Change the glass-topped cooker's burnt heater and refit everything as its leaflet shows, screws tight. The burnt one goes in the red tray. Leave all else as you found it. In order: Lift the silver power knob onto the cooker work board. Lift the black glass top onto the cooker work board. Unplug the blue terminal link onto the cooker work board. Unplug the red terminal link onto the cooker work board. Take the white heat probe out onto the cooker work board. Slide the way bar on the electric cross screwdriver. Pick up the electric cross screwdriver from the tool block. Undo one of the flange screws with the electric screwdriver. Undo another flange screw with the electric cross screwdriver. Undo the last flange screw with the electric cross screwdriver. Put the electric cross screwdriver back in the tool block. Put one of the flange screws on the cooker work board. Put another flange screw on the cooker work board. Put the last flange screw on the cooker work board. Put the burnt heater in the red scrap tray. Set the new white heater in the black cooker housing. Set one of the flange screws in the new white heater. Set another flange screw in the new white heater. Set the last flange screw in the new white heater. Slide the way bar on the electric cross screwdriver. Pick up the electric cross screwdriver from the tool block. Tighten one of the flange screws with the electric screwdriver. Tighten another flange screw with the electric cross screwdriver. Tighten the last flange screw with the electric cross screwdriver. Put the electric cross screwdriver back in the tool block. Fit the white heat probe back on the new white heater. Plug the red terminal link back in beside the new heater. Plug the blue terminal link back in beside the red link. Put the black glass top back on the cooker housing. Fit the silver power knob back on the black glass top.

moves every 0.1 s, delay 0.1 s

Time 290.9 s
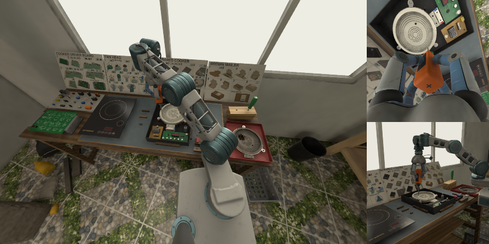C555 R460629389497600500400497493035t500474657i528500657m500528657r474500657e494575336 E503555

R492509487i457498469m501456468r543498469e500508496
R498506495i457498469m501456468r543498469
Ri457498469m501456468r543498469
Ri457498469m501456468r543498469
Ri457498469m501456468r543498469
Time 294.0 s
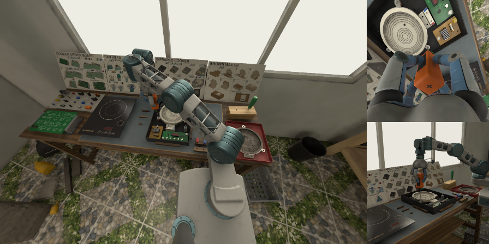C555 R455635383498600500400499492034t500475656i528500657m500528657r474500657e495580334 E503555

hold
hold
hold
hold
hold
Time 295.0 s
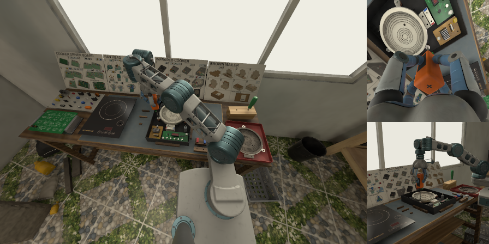C555 R455636382499600500400499492034t500475656i528500657m500528657r474500657e495581334 E503555

hold
hold
hold
hold
hold
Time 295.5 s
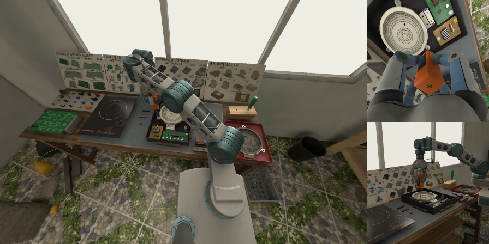C555 R455636382499600500400499491034t500475656i528500657m500528657r474500657e495581334 E503555

hold
hold
hold
hold
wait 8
R501503500500501499500
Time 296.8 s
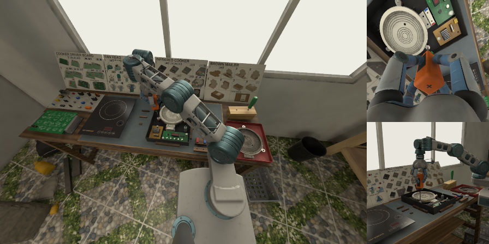C555 R455636382499600500400499490034t500475656i528500657m500528657r474500657e495581334 E503555

R501502500500499499500
R501500500499498500500
R501497500499497500500
R501494501
R500492500
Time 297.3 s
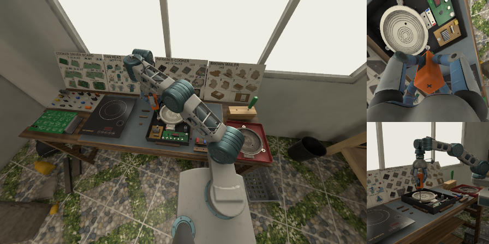C555 R455636382499600500401499486035t500475656i528500657m500528657r474500657e495580333 E503555

hold
hold
hold
hold
R502489499
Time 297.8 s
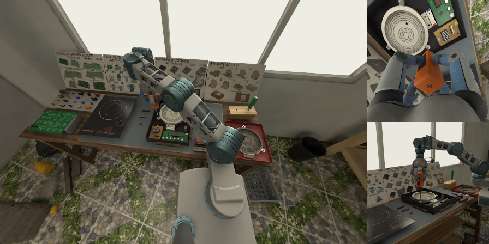C555 R455634382499600500401499486035t500475656i528500657m500528657r474500657e495578333 E503555

R507481498
R522484497
R539493496
R551498495
R556500493e551500492
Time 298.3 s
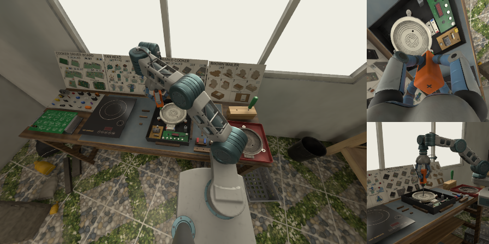C555 R467629381499600500401499486035t500475656i528500657m500528657r474500657e503573332 E503555

R556501492
R557500492
R554500492
R549501493
R537505495
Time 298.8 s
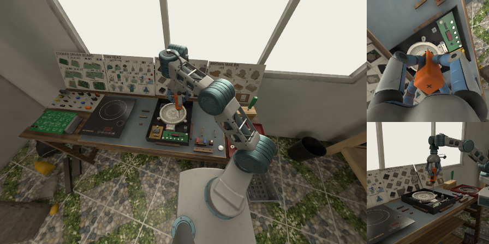C555 R495629377499600500401499486035t500475656i528500657m500528657r474500657e527574326 E503555

R522510497e517509492
R508508499e511508494
R503502499e505503497
hold
hold
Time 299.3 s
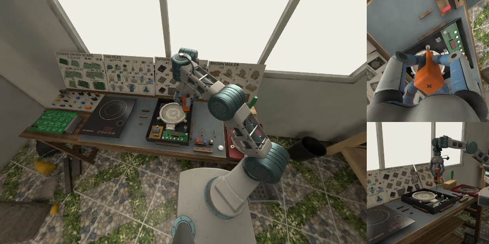C555 R504632376499600500401499486035t500475656i528500657m500528657r474500657e536577322 E503555

hold
R500501501501500501500
R500503501501500502500
R501503500
R501500500500500501500
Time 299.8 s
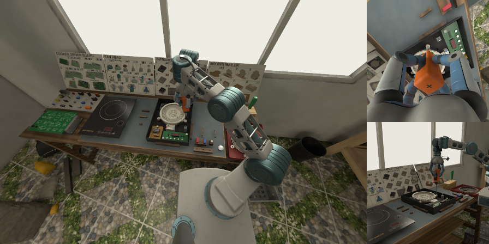C555 R504634376498600501401498486035t500475656i528500657m500528657r474500657e536579322 E503555

hold
hold
hold
R500504500
R500508500
R500509499
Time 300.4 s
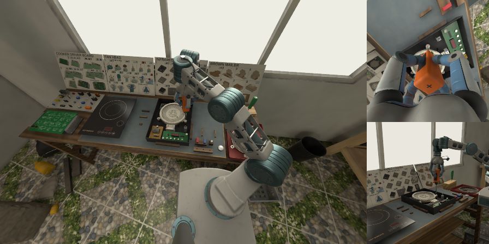C555 R504634377497600501401497486035t500475656i528500657m500528657r474500657e536580322 E503555

R499511500
R500511501
R500511501
hold
hold
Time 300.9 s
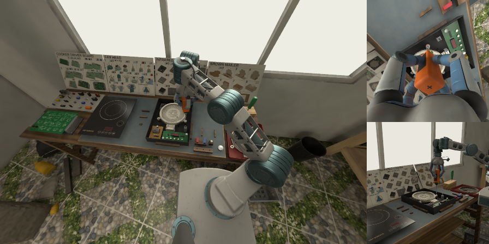C555 R503635377497600501401497486034t500475656i528500656m500528657r474500657e536581322 E503555

R500511501
hold
hold
hold
hold
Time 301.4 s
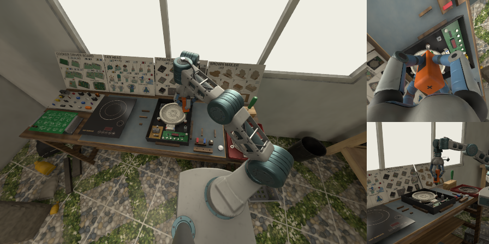C555 R503635377496600501401497486034t500475656i528500656m500528657r474500657e536581322 E503555

hold
hold
hold
hold
hold
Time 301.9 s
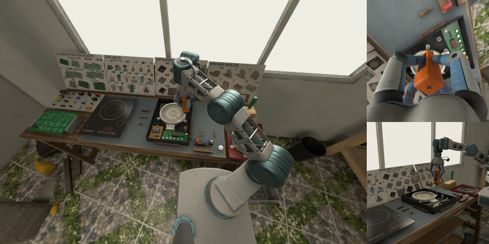C555 R503635377497600501401497486034t500475656i528500656m500528657r474500657e536582322 E503555

hold
hold
hold
hold
hold
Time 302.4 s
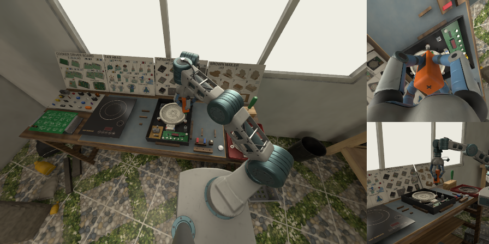C555 R503636377496600501401497486034t500475656i528500656m500528657r474500657e536582322 E503555

hold
hold
hold
hold
hold
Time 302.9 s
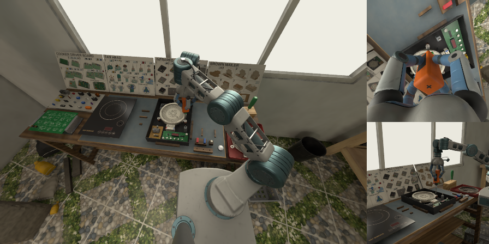C555 R503636377496600501401496486034t500475656i528500656m500528657r474500657e536582322 E503555

hold
hold
hold
hold
hold
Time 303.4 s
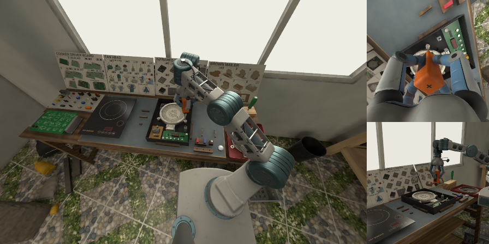C555 R503636377496600501401496486034t500475656i528500656m500528657r474500657e536583322 E503555

hold
hold
hold
hold
hold
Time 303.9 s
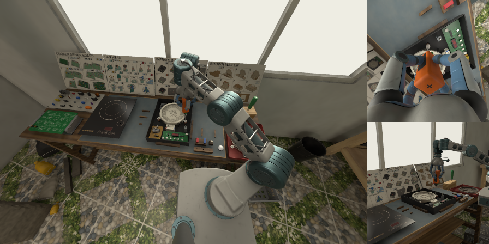C555 R503636377496600502401496486034t500475656i528500656m500528657r474500657e536583322 E503555

hold
hold
hold
hold
hold
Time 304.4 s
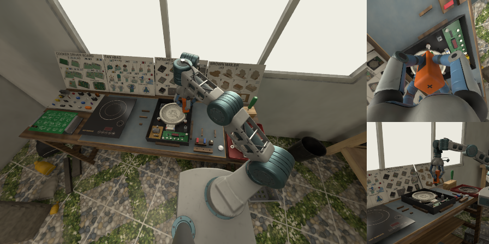C555 R503636377497600502401497486034t500475656i528500656m500528657r474500657e536583322 E503555

hold
hold
hold
hold
hold
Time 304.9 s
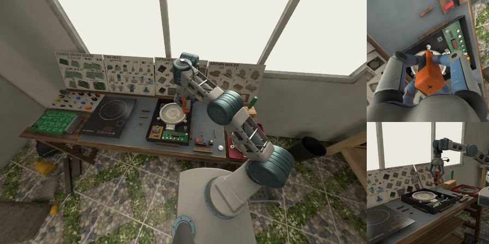C555 R504636377497600502401498486034t500475656i528500656m500528657r474500657e536582322 E503555

hold
hold
hold
hold
hold
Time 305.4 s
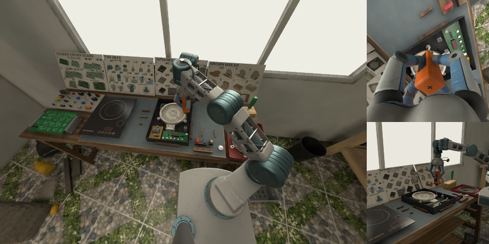C555 R504637377498600501401498486034t500475656i528500656m500528657r474500657e536582322 E503555

hold
hold
hold
hold
hold
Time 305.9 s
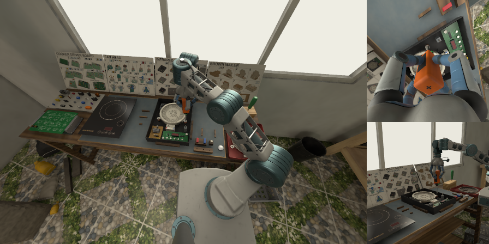C555 R503637376497600500401497486034t500475656i528500656m500528657r474500657e536582322 E503555

hold
hold
hold
hold
hold
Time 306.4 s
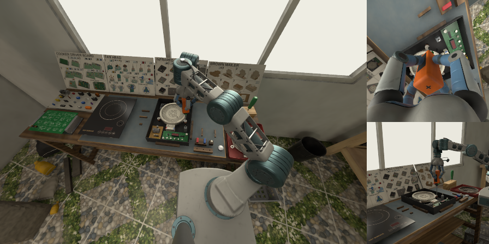C555 R503637376497600500401497486034t500475656i528500656m500528657r474500657e536582322 E503555

hold
hold
hold
hold
hold
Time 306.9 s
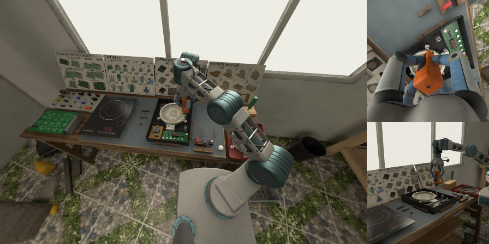C555 R503637377496600500401496486034t500475656i528500656m500528657r474500657e536583322 E503555

hold
hold
hold
hold
hold
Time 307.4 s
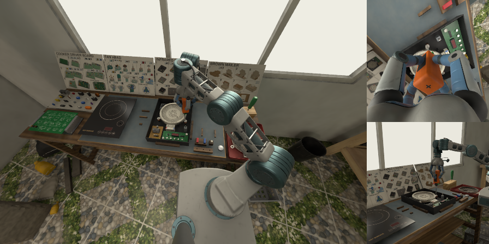C555 R503636377496600501401496486034t500475656i528500656m500528657r474500657e536583322 E503555

hold
hold
hold
hold
hold
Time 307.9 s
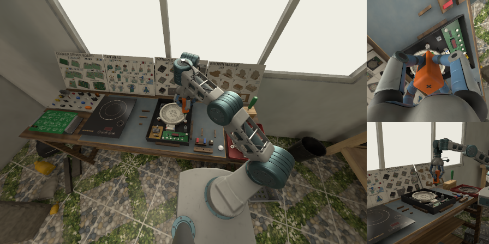C555 R503636377496600501401496486034t500475656i528500656m500528657r474500657e536583322 E503555

hold
hold
hold
hold
hold
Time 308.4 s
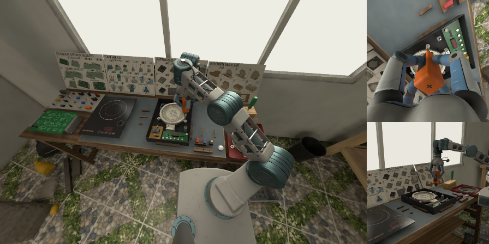C555 R503636377496600502401496486034t500475656i528500656m500528657r474500657e536583322 E503555

hold
hold
hold
hold
hold
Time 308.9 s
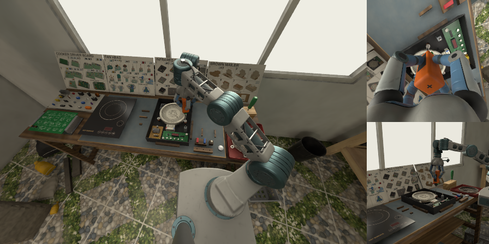C555 R503636377496600502401496486034t500475656i528500656m500528657r474500657e536583322 E503555

hold
hold
hold
hold
hold
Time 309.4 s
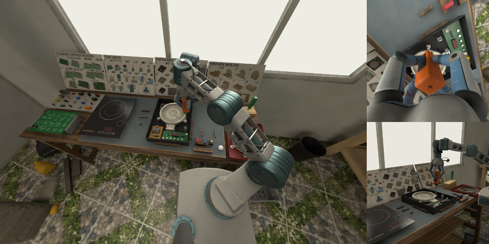C555 R504637377497600502401497486034t500475656i528500656m500528657r474500657e536583322 E503555

hold
hold
hold
hold
R499497500
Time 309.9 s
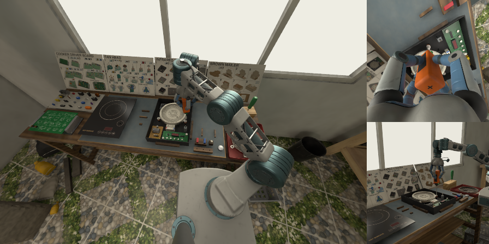C555 R504637377498600502401498486034t500475656i528500656m500528657r474500657e536582322 E503555

R499491500
R499489500
R500490499
R500495500
hold
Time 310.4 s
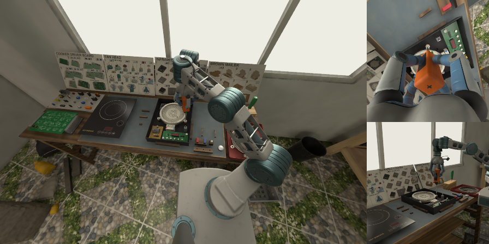C555 R504633376497600501401497486035t500475656i528500656m500528657r474500657e536579322 E503555

hold
hold
R501500500
R501502500501500501500
hold
hold
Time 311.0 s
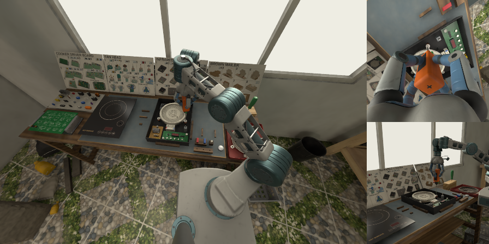C555 R504634377497600501401497486035t500475656i528500656m500528657r474500657e537580321 E503555

hold
hold
hold
R501504499499500500500
R501508499
R500509500
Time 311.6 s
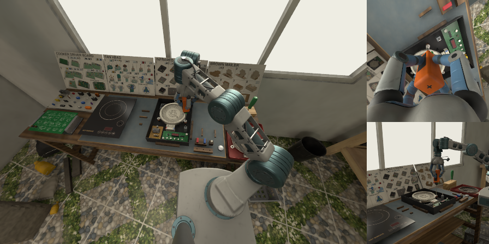C555 R504635376496600501401496486035t500475656i528500656m500528657r474500657e537581321 E503555

R499507499
R500507499
hold
R500507501499500499500
hold
